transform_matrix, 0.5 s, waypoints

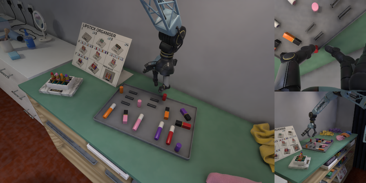R 835 -279 110, 3 4 -100, 66 75 5, 27, tips 0 -26 176, 30 125 157, 0 24 178, -30 122 159. Camera 224 -422 581, 70 30 -65, 45 -89 8
matrix: -0.747 0.664 0.033 0.835 0.665 0.746 0.039 -0.279 0.001 0.051 -0.999 0.110; gripper: 0.027; thumb: 0.000 -0.026 0.176; index: 0.030 0.125 0.157; middle: 0.000 0.024 0.178; ring: -0.030 0.122 0.159

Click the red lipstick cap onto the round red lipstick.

matrix: -0.770 0.637 0.040 0.863 0.638 0.769 0.042 -0.321 -0.003 0.058 -0.998 0.078; index: 0.030 0.124 0.158; ring: -0.030 0.126 0.156
